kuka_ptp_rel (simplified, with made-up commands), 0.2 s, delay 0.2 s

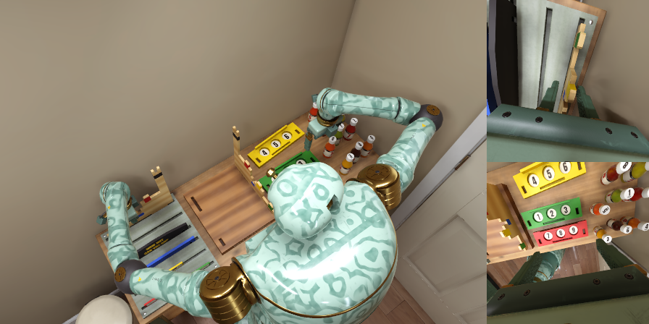R joints 67 77 -60 130 126 -117 92, 348 -330 1031, 0 1 -100, -1 -100 -1, 104. L joints 57 39 -55 65 90 -99 -41, 556 352 853, 4 0 -100, 100 0 4, 35. Torso joints 368. Base. Camera -114 298 2168, 41 -27 -87, -56 -83 -1

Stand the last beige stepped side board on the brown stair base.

L: PTP_REL {A1 0.02, A2 -0.09, A3 0.00, A4 -0.25, A5 -0.07, A6 0.12, A7 -0.19}
